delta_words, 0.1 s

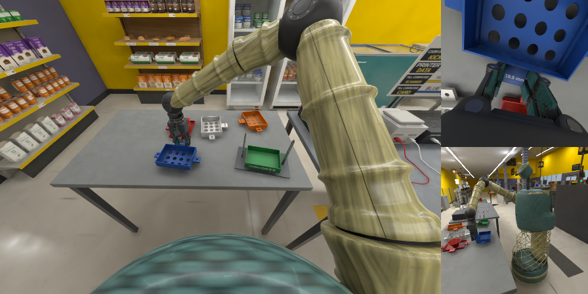R -195 528 553, 0 100 0, -99 0 14, 39. Base. Head -1 45. Camera 567, 0 71 71, 100 0 0

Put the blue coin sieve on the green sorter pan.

R right 6 up 31 near 2 tipnear 1 ccw 3 close 10 B500500500 E501500
